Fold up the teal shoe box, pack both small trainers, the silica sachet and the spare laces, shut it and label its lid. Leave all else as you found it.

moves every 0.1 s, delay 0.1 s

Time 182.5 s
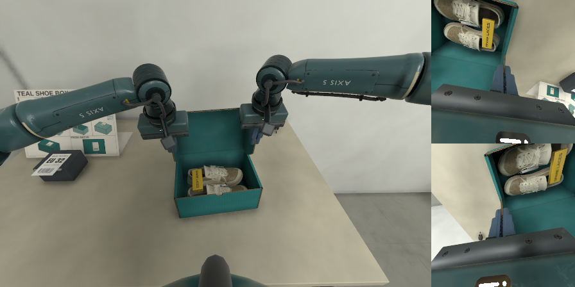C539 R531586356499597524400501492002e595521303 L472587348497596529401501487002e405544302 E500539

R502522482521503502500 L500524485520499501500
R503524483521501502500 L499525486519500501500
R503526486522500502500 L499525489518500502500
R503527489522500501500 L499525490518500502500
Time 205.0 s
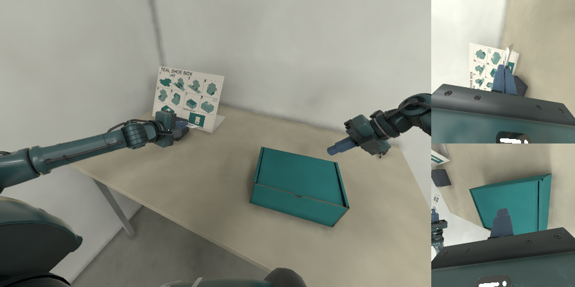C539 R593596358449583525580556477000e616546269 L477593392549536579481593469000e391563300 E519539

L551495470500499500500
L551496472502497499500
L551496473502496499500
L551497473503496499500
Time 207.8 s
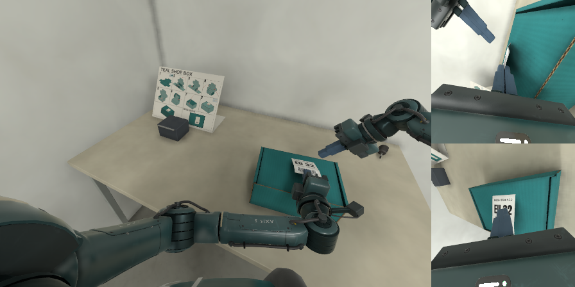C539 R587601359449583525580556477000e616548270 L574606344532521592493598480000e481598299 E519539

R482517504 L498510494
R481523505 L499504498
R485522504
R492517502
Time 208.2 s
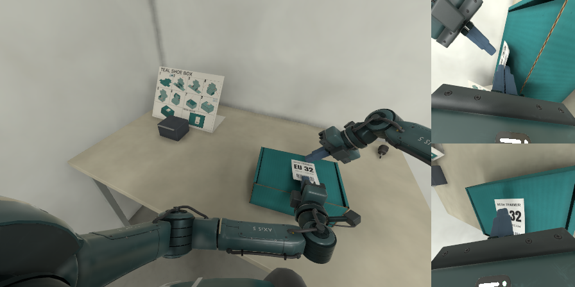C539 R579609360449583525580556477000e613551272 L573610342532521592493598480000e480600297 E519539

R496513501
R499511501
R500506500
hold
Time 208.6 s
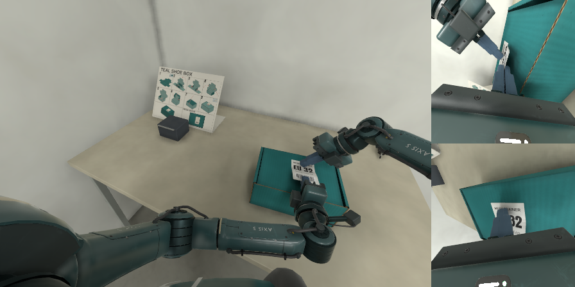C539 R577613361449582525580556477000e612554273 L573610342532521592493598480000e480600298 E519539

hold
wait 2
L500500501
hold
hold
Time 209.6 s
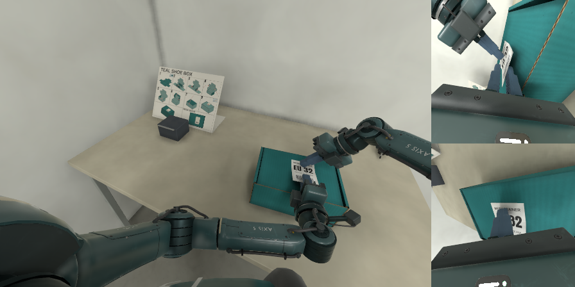C539 R577613361449582525580556477000e612554273 L573610342532521592493598480014e480600298 E519539

L499501499
L497500493
L494499485
L493499480
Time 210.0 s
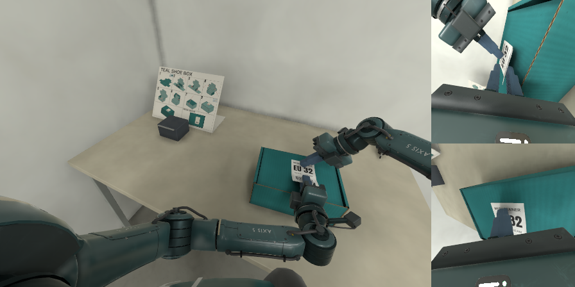C539 R577613361449582525580556477000e612554273 L572610340532521592493598480014e480600297 E519539

L492498478e495505497
R500503500 L491497473
L490498470
L493507478
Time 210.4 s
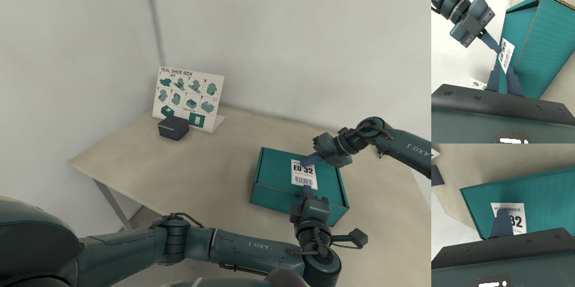C539 R577613361449582525580556477000e612554273 L568608329532521592493598480014e478603295 E519539

L497517492
L500523502
L502524506
R499503496 L502516505
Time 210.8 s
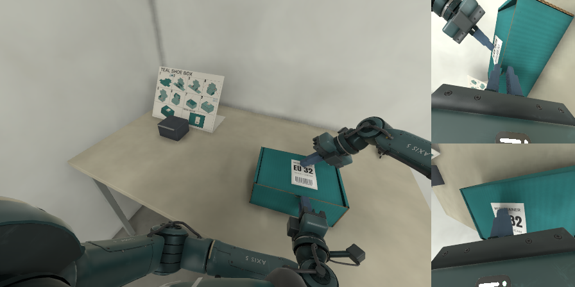C539 R577613361449582525580556477000e612554273 L567616326532521592493598481014e476606292 E519539

R497503492
R496504489
R496504488
R496505487 L500500501
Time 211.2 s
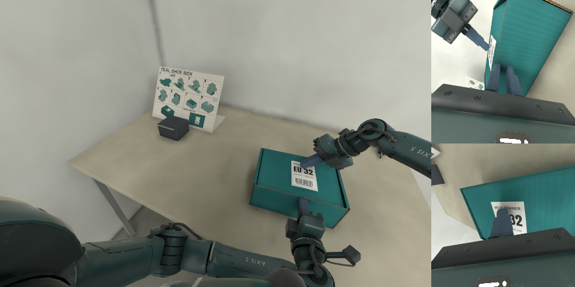C539 R577613358449582526580556477000e614554271 L567618326532521592493598480014e476606291 E519539

R495505487
R495505487
R495505487
R495505487
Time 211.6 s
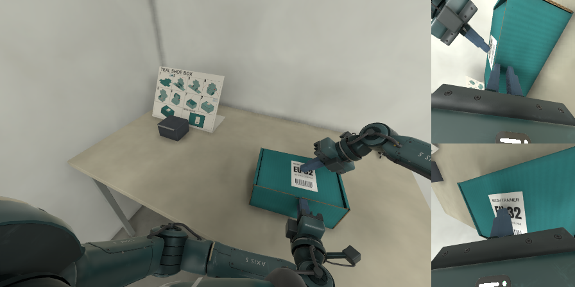C539 R575613354449582527580556478000e617554267 L567618326532521592493598480014e476606291 E519539

R495505487
R495505486
R495505486e506496493
R495505487
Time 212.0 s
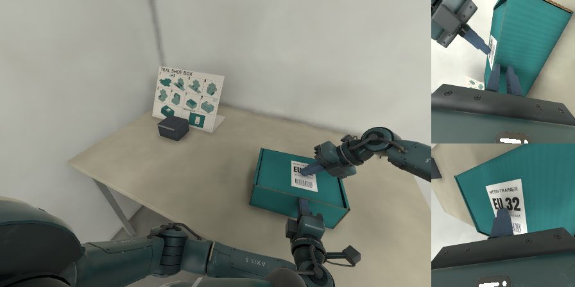C539 R574613350449582526580556478000e620553264 L567618326532521592493598480014e476606291 E519539

R495505487
R495505487
R495505487
R495505487
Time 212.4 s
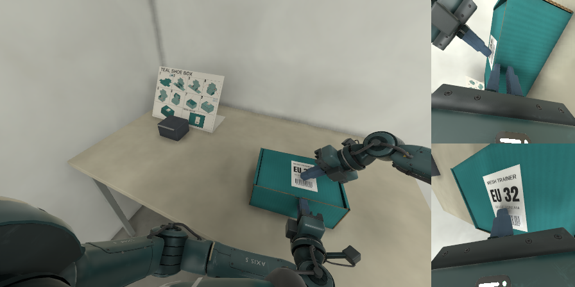C539 R572613346449582526580556478000e622552261 L567618326532521592493598480014e476606291 E519539

R495505487
R496505490
hold
hold
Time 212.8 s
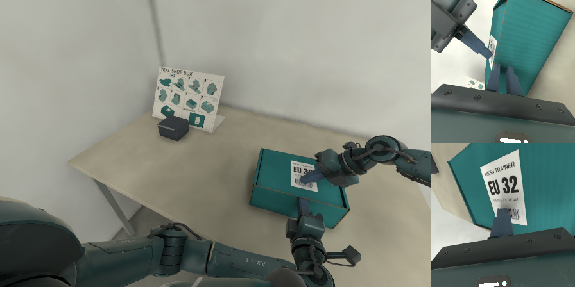C539 R571613343449582526580556478000e624551259 L567618326532521592493598480014e476606291 E519539

hold
hold
R499492497499500499540 L497495495500500500540
R502480496499500499540 L493489489500500500540
R512471494499500500540 L484484488500500500540
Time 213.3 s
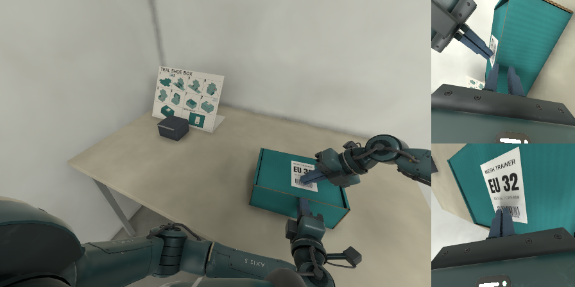C539 R571611342450583526580556477006e624551258 L566617324532521592493598480024e475606291 E519539

R525470489499500501540 L476480492500500500532e482501508
R537470484500499500540 L468475498e475499513
R546471480 L462471503e470499515
R550471479500500500500 L459470505e468498514
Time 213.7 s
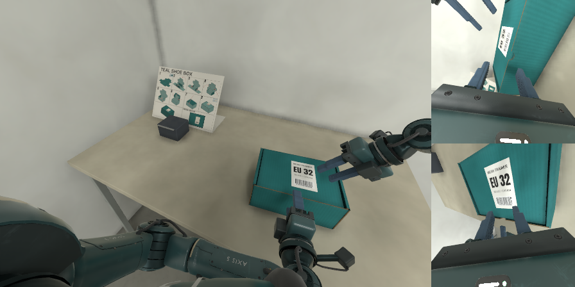C539 R584598336450583525580555477042e628546251 L555607322533521592493598480059e468607294 E519539

R549473479 L460471505e469496513
R541477483 L467477504
R530483487 L476484503
R516491493 L488491502
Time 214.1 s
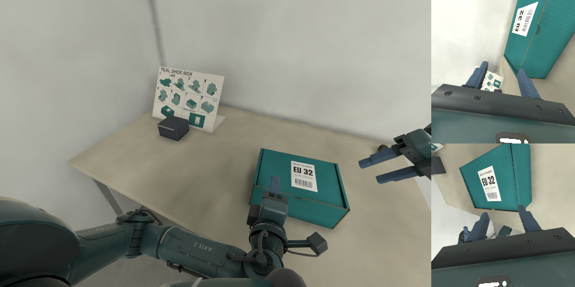C539 R603587328450583525580556477060e633542240 L539596324533521592493598480060e455606299 E519539

R505497498
hold
hold
hold
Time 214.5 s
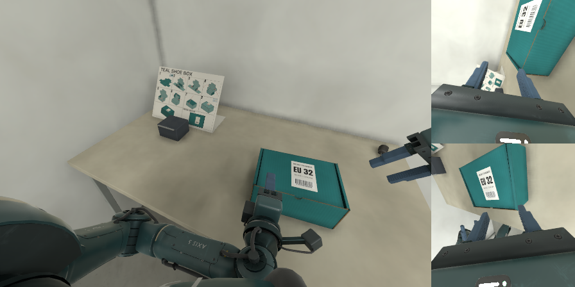C539 R606586327450583525580555477060e634541238 L537595324532521592493598480060e453605300 E519539

hold
hold
hold
hold
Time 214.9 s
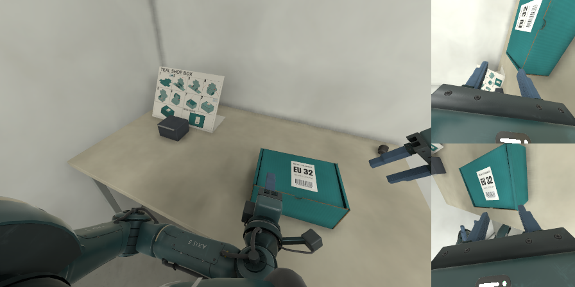C539 R606586327450583525580555477060e634541238 L537595324532521592493598480060e453605300 E519539

hold
hold
hold
hold
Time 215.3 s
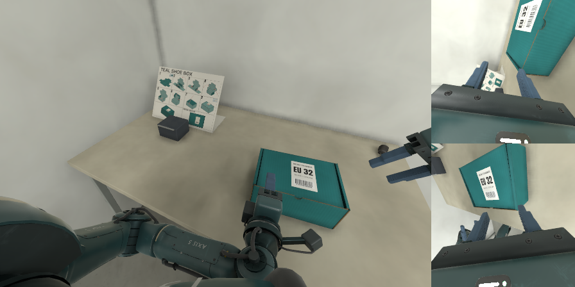C539 R605586327450583525580555477060e634541238 L537595324532521592493598480060e453605300 E519539

done
